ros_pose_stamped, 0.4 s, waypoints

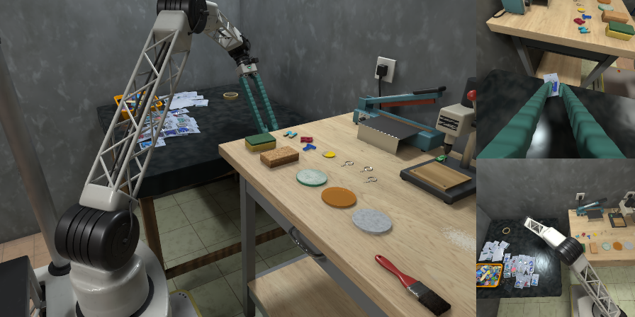R 834 454 797, 6 -58 -81, -99 -11 0, 24. Camera 70 -760 1421, 39 79 -47, 89 -46 -2
pose: {position: {x: 0.8338, y: 0.4539, z: 0.7971}, orientation: {x: 0.708, y: -0.635, z: 0.229, w: 0.206}}
gripper: {position: 0.0235}

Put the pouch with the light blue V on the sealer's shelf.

pose: {position: {x: 0.8576, y: 0.4026, z: 0.8034}, orientation: {x: 0.706, y: -0.645, z: 0.215, w: 0.198}}
gripper: {position: 0.0675}
